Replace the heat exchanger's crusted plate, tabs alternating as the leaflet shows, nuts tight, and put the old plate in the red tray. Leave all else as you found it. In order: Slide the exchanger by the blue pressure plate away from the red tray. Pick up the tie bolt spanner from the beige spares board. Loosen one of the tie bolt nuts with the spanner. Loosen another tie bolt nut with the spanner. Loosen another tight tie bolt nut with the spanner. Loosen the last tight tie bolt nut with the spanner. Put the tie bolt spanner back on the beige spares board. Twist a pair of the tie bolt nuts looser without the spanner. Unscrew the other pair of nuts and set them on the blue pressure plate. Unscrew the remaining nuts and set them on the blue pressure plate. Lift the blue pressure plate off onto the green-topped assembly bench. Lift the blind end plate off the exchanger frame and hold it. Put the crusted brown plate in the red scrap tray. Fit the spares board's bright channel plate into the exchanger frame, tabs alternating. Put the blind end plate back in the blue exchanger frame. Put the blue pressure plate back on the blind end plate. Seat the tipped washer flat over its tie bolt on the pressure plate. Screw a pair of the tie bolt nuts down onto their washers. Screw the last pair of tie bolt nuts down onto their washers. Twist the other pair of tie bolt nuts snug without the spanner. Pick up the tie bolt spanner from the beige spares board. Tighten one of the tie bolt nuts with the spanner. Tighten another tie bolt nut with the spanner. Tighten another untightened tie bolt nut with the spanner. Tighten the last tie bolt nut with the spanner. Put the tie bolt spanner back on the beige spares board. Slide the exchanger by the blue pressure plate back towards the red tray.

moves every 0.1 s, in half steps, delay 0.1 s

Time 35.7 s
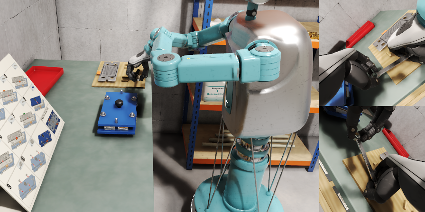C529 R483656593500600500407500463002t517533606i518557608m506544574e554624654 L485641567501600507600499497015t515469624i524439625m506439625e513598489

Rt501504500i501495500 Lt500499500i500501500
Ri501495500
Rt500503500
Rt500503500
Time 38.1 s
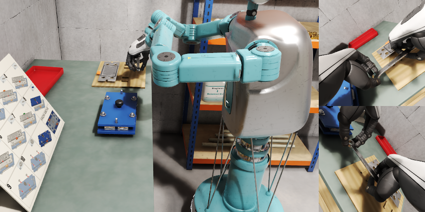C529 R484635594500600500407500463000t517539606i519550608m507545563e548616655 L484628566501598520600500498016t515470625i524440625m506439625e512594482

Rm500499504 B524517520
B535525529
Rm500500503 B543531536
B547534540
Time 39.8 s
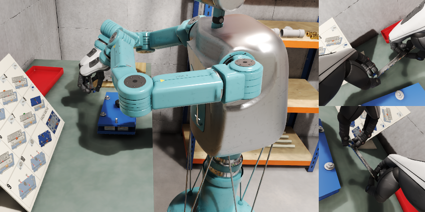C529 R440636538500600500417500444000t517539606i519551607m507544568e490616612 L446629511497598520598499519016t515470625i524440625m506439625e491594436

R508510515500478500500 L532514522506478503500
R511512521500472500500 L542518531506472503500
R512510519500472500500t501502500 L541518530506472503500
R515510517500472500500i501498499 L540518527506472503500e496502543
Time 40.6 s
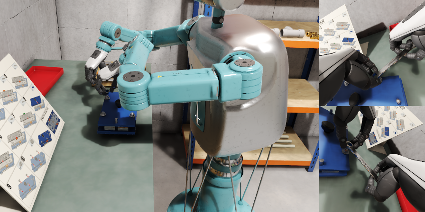C529 R444639544500600500438500422000t518539606i520551608m507544568e496615619 L459634520486596524588501548016t515470625i524440625m506439625e489596448

hold
hold
hold
R506506500500506500500i500498499 L500514497506504503500
R510510498500510500500 L503526494513508507500
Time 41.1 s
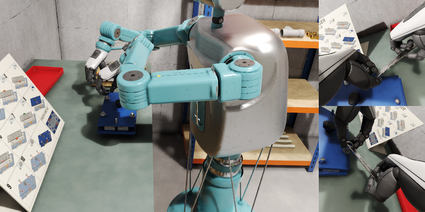C529 R443639544500600500438500422000t517539606i520551608m507544568e496615619 L458634520486596524588501547016t515470625i524440625m506439625e490597447

R510510498 L503524494511508505500
R501506499t500502500 L500514497507504504500
R493504502500496500500 L497506503503496503500
R487502502500492500500 L497504506500492500500
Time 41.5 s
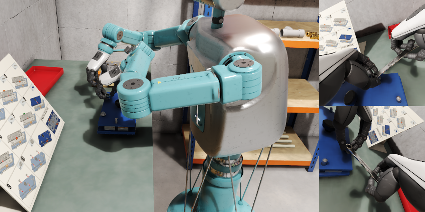C529 R445641544500600500435500424000t517539606i520551608m507544567e497616620 L459638519483593532590501544016t515470625i524440625m506439625e491601443

R499500507500502500500t501502499 L497502506499502499500
R512504511499512499500 L500502506497512497500
R506510505500506500500 L500500503491506495500
R491516497500492500500 L497500503486492492500
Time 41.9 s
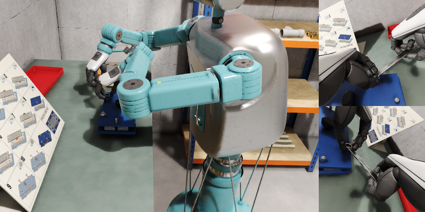C529 R445642545500600500433500426000t518540606i520551608m507544568e498616621 L458639520485594530591501542016t515470625i524439625m506439625e490600444

R494518497500496500500t501504498i501495498 L497502503486496492500
R506516503500506500500t501507496i501493496m500500499 L500502503487506493500
R507512501500506500500m500500497 L501502501490506496500
R500510497500498500500 L500502500493500496500
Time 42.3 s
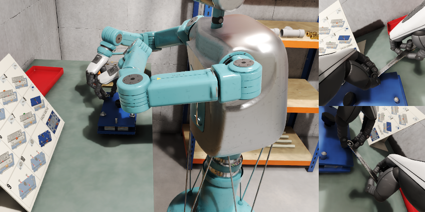C529 R445645545500600500433500426000t518540606i520550608m507544567e499618621 L458639520490597521590500543016t515470625i524439625m506439625e490598449

Rm500500497
Rm500501498 L501500499500498500500
Rm500501498
hold
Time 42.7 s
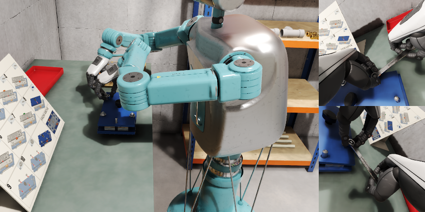C529 R444646545500600500435500424000t518540606i519550607m507545564e498618620 L458639520491598519590500544016t515470625i524439625m506439625e490598449

hold
Lt500499500
Lt499500500i500500501m500500501
Lt500501500i500499500m500499500
Lt500502500i500498500m500498500
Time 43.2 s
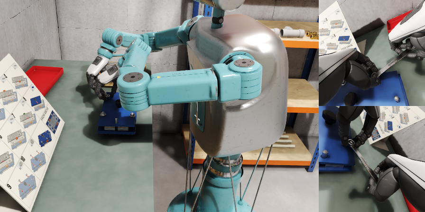C529 R444646545500600500434500424000t518540606i519550607m507545563e498618620 L458639520491598519590500544017t515470625i524439626m506438626e490598449

Lt500503500i500497500m500497500
Lt500504500i500497500m500496500
Lt500507500i500491500m500492500
Lt500505500m500492500
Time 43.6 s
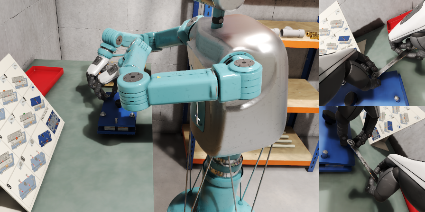C529 R444646545500600500434500424000t518540606i519550607m507545563e498618620 L458639520491598519590500544025t515475625i524435626m506434626e490598449

hold
hold
hold
hold
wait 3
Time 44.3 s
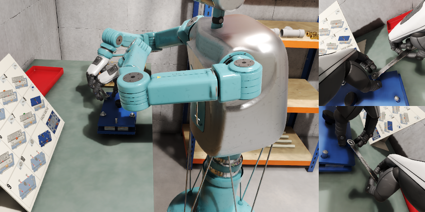C529 R444646545500600500434500424000t518540606i519550607m507545563e498618620 L458639520491598519590500544034t515478625i524428626m506428626e490598449

hold
L500494500e499486501
L500482500e497474500
L500470500e496462502
L500462500e496452502
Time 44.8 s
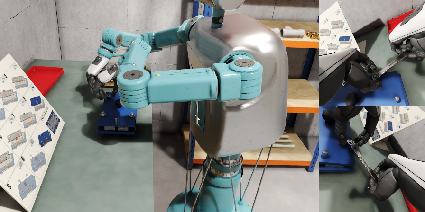C529 R444646545500600500434500424000t518540606i519550607m507545563e499618620 L458637520491598519590500544034t515478625i524428626m506428626e489594449

L499464501498514496500e498444487
L499474501500540489500e502458466
L499484501498562482500e504480452
L500488503495574479500e506494453
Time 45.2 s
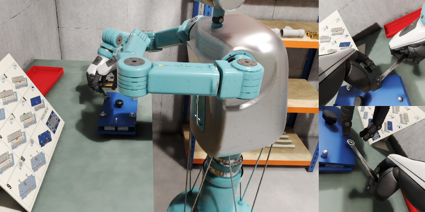C529 R444646545500600500434500424000t518540606i519550607m507545563e499618620 L458631520499598519596496527034t515478625i524428626m506428626e489585443

L502488507494580478500e505496469
L505488510489586479500
L507490513487590479500
L510494515484592482500
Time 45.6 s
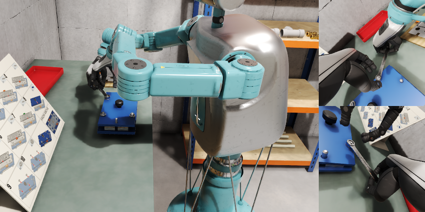C529 R444646545500600500434500424000t518540606i519550607m507545563e499618620 L460628521522597506594480471034t515478625i524428626m506428626e490585441

L513498515480592486500
L516500515477592489500e496482560
L517502516477588492500e500458561
L516504515477584495500e503458564
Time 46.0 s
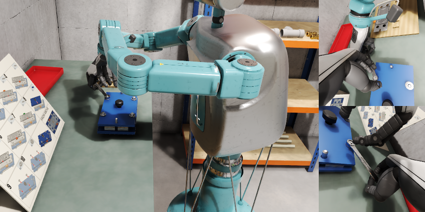C529 R444646544500600500434500424000t518540606i519550607m507545563e499618620 L463628523527593475555464425034t515478625i524428626m506428626e489581452

L514506511477580501500e505480559
L513508509480574503500e504496554
L510516507486554503500
L506530503493526502500
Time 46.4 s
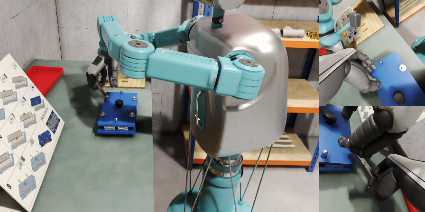C529 R444646545500600500434500424000t518540606i519550607m507545563e498618620 L465629525506588452510452413034t515478625i524428626m506428626e490579462

L501538499
L499536499
L503524500500500500500
L510512501
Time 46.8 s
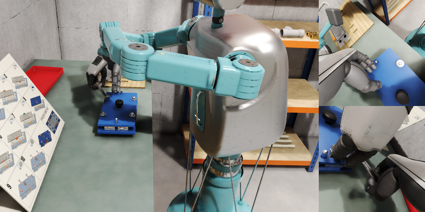C529 R444646544500600500434500424000t518540606i519550607m507545563e499618620 L465636525503587450505450413034t515478625i524428626m506428626e490582462

L513504501
L514500500
L514500500
hold
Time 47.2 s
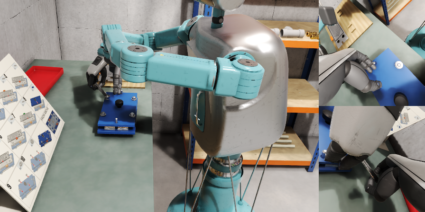C529 R444646545500600500434500424000t518540606i519550607m507545563e498618620 L467637525503587450506450413034t515478625i523428626m506428626e490582461

hold
hold
R494500495500490500500 Li502501499
R488502489500482500500 Li503501499
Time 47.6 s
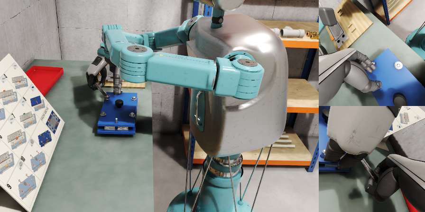C529 R444647544500600500436500423000t518540606i519550607m507545563e498618620 L467637525503587450506450413034t515478625i522428625m506428626e490582461

R485502486500478500500
R485502486499476501500
R483500484499472501500 Li503501500
R478498479500470500500
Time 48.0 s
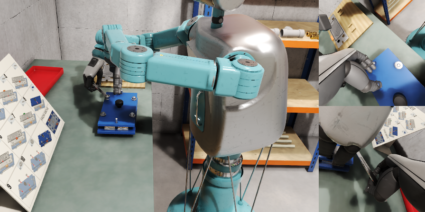C529 R440647541500600500451500413000t518540606i519550607m507545563e495618616 L467637525503587450507450414034t515478625i523429625m506428626e490582461

R478498477500468500500i502493496 Li503501501
R477496472499466501500 Li503500501
R475496468500464500500 Li504500501
R475496468500464500500 Li504500500
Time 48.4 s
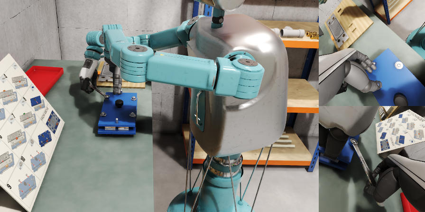C529 R437648537500600499472500404000t520537606i520548607m507545563e489618609 L467637525502587450507450414034t515478625i523429626m506428626e490582461

R476494467500466500500t498506498i501499499m500501498
R481496465501466501500t498504499i500501500m500500501
R483496465503464500500m500499503
R486496465501464499500i500500499m500498505
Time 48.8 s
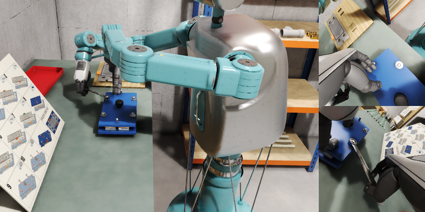C529 R433648531500600500496499400000t520537607i520549607m507545563e483617599 L466637525503587450507450414034t515478625i524429625m506428626e490582461

R489496465500464500500i500499499
R492496465500466500500m500500503 Li504500500
R496496466501466501500
R499498466503466500500 Li503499500
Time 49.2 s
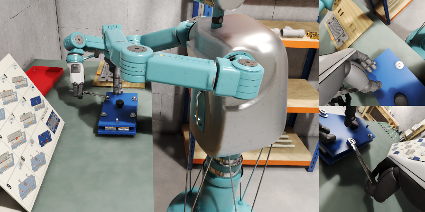C529 R431647524500600499521499402000t519538607i520550607m507544567e478614588 L467637525503587450507450414034t515478625i525429625m506428626e490582461

R499498466503464500500 Li502499500
R502496466500466500500
R505498466500466500500
R505498469500468500500
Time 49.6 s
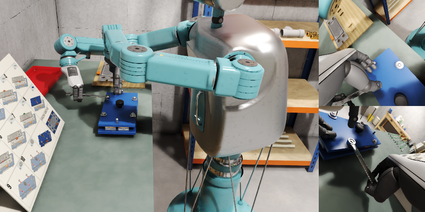C529 R431647517500600499544499410000t519538607i520550607m507544568e474609576 L467637525503587450507450414034t515478625i525429625m506428626e490582461

R504498479501478501500 Li501499500
hold
R503498497
hold
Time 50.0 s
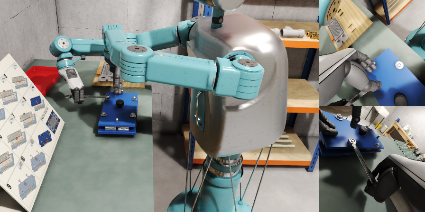C529 R431647515500600500552500415000t519538607i520550607m507544568e474607571 L467637525503587450506450414034t515478625i524429625m506428626e490582461

hold
R503498511500512500500 L499500501
R505498518500522500500 L489498500
R505500518501518499500 L489488500
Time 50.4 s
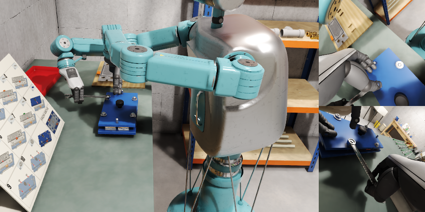C529 R431647516500600499546500411000t518538606i520550607m507544568e474609575 L466637525503587450505450414034t515478625i525429625m506428626e490583462

Rt500502499i500500499 L490476499504500498500i500499500
L478462482529492492500i499500500
L465458467557484483500i498500500e494516395
L462488462573480478500e502550373
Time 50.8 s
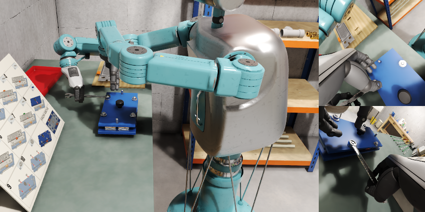C529 R432647517500600500543500410000t518539606i519551607m507544568e475610577 L462630523510594468507468406035t515478625i525428625m506428626e489583452

L472522468570482481500i499501500
L485528483546488489500
hold
hold
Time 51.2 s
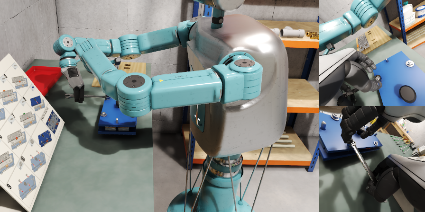C529 R432647517501600500543500410000t518539606i519551607m507544568e475610577 L459634520520598503515500401034t515478625i524429625m506428626e491595436

L500502500
hold
R500500503500504500500 L500508500500504500500t500499499i500501500m500502499
R499498510500510500500t500502499i500498500 L500520500500510500500
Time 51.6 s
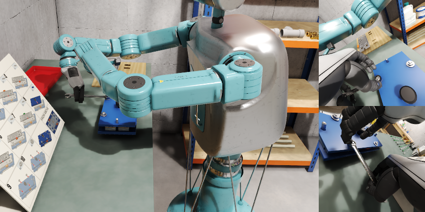C529 R432647517501600500542500409000t518539606i519551607m507544568e475610577 L459634520520598503514500401034t515478625i524429625m506428626e491596437

R496500513500512500500 L500528500500512500500t500499500m500501500
L500526500
Rt500503499 L500516500
hold
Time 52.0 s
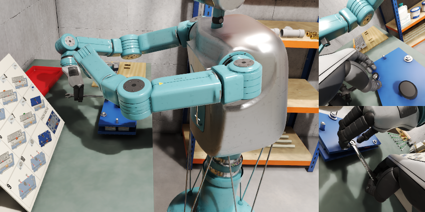C529 R431647519500600500538500407000t518539606i519551608m507544568e475611579 L459639520520598502508500400032t515477625i524430625m506429626e491599438

hold
Rt500502499
hold
L500500500t500497500i500502500m500503500
Rt500501499 Lt500494500i500504500m500506500
Li500505500
Lt500495500i500505500m500506500
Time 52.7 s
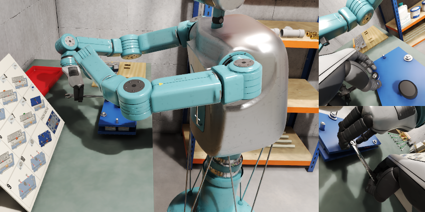C529 R431647519501600500538500407000t518539606i519551608m507544568e475611579 L459639520520598502508500400025t515473625i524432625m506433626e491599438

Lt500496500i500505500
Lt500495499i500502500m500503499
Lt501487496i499505498m500506497
Lt500499500i500501500m500501500
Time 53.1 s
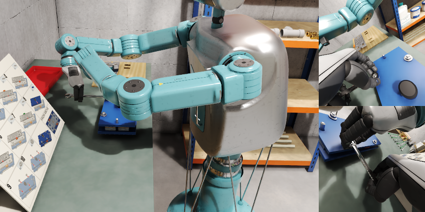C529 R431647519501600500538500407000t518539606i519551608m507544568e475611579 L459639520520598502508500400016t515469624i524437625m506437625e491599438

Rt500502499 Lt500501500
Lt500501500i500498500
Lt501495499i500501500m500502499
hold
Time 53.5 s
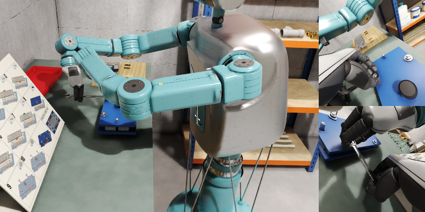C529 R431647519501600500538500407000t518539606i519551608m507544568e475611579 L459639520520598502509500400017t515469624i524437625m506437626e491599438

hold
Lt500497499
R500496500e500492506 L500498500
R500490500 L500494500t500498499
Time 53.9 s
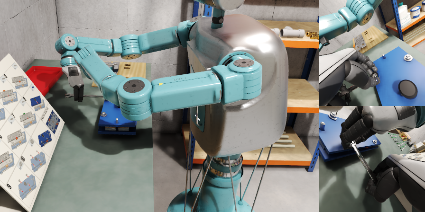C529 R431647519501600500538500407000t518539606i519551608m507544568e475611580 L459639520520598502509500400015t515467624i524437625m506437625e491599438

R500482500 L500488500t500499500i500500499
R500480500 L501484501
R500474500 L500476500
R500468500 L500468500t500496499i500501500
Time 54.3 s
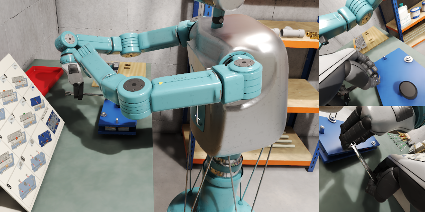C529 R431644519501600500538500407000t518539606i519551608m507544568e475608580 L459637520520598502508500400016t515468624i524437625m506438625e491597438

R500470500 L500470500
Lt500495499
L500496500t500496499
R500500500
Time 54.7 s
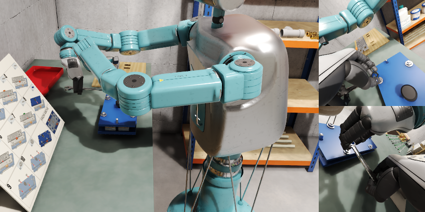C529 R431639519500600500538500407000t518539606i519551608m507544568e474607580 L459632520520598502509500400015t515467624i524437625m506437625e491595438

Rt500503499 Lt500497499
Lt500498499
hold
R501498499500508500500t500502499 L500498492500508500500
R501496499500522500500 L501496479500522500500t500496499
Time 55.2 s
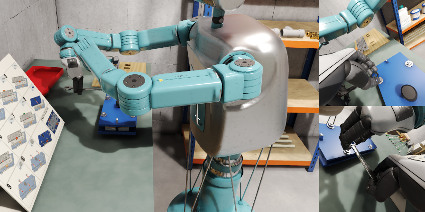C529 R431639519500600500536500407000t518539606i519551608m507544568e474607580 L459632519520598501507500400015t515468624i524437625m506437625e491595438

R504494498500534500500 L502496469500532500500t500494499i499502500m500503499
R504492498500536500500 L500496465500536503500t500493499m500504499
R508494497500536500500t500501499 L500496465500538503500
R510494495499536501500 L500496465500538503500t500496499i500502499m500503499e497490509
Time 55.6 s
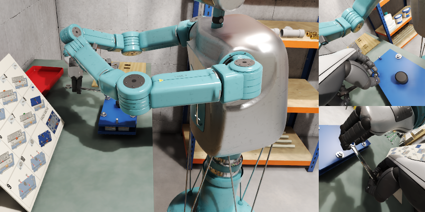C529 R432638519500600500512500401000t517539607i519551608m507544568e476610587 L459631512519598497482500402014t515467624i523437625m506438625e490595440

R511496497499538501500 L502498463500536503500t500497499e496486507
R514498497500536500500 L502500463500536503500t500498499i500501499m500502499
R517498494500536500500 L502502463501536501500t500498499
R518500492500536500500 L503504465500536500500t500499499m500501499
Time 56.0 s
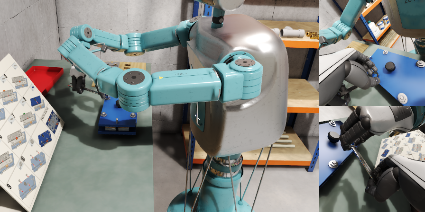C529 R435637518500600500486500401000t517539606i519551608m507544568e479613593 L459631504515599493457501410015t515468624i524437625m506438625e490593441

R520502491499536499500 L503504465500536500500t500498499
R522504491499536499500 L502504463500536503500t500495499i500501500m500502499
R524504489500536500500 L500506465500536503500t500491498i500503500m500504499
R525506488501536499500e506504511 L500508465501536501500t501488497i499505499m500505498
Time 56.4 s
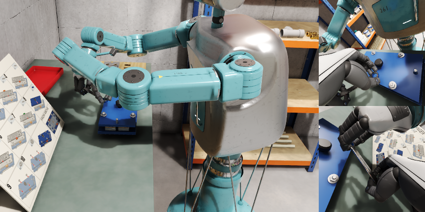C529 R439638516500600500461500408000t517539606i519551608m507544568e481615596 L459632497512599490435500424014t515467624i524437625m506438625e490593443

R528508488501538499500 L503508465501536501500t501490497e497486503
R529506484500538500500 L502508463501536501500t500493498i499503499m500505498e499478499
R524504487500528500500 L500506470501528501500t500495499i500502499m500503499e500482500
R513502493500514500500t500503499 L501504484500516500500t500496499e500492503
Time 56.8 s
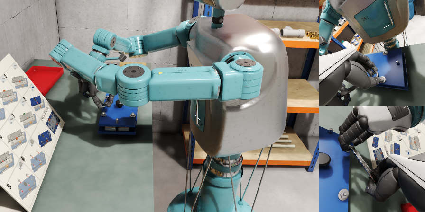C529 R445639513500600500440500420000t517539606i519551608m507544568e482617596 L459634490509599489419501441014t515467624i523438625m506438625e489590443

Lt500497499
Rt501504498i501497498 Lt500497499i500501500m500502499
Rt501506497i501495497
R499500499t501507496i501493496m500500498 L500502500m500502500
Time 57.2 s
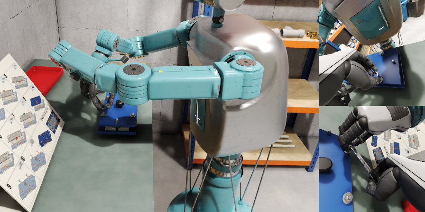C529 R445639513500600500438500421000t518540606i520550608m507544568e482617596 L460634489509599489417501444015t515467624i524437625m506438625e489590443

R498506496m500500497 L501514496506498505500
R501512493500498500500 L503526491512498508500
R501512493m500500497 L503524491512498508500
R500506497m500501498 L500514497507498504500t499497500
